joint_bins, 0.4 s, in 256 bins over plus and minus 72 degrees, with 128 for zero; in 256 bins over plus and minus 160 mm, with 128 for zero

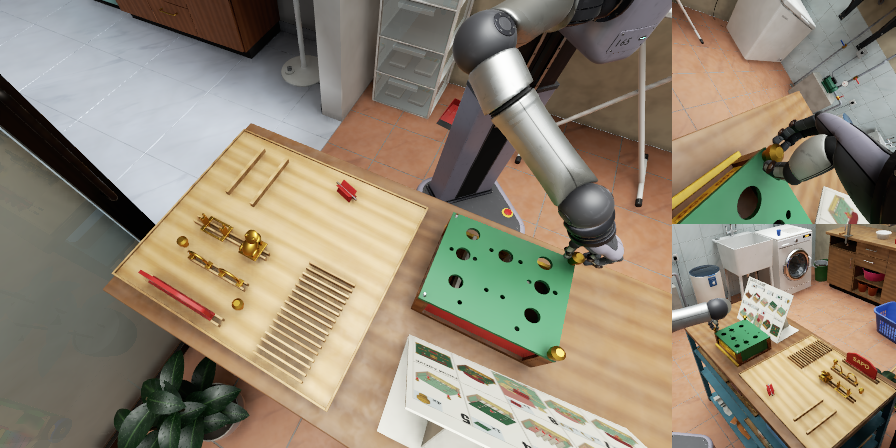R joints 111 69 46 98 127 38 124, 477 -238 121, -1 -1 -100, 50 87 -1, 23, tips 12 19 104, 20 54 106, 5 55 106, -9 36 46. Torso joints 826. Base. Camera 604 -760 748, -47 11 -88, 27 96 -3

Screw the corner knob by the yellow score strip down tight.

113 101 140 90 137 185 54 88 128 128 128 128 131 128 128 131 128 128 127 130 128 128 128 128
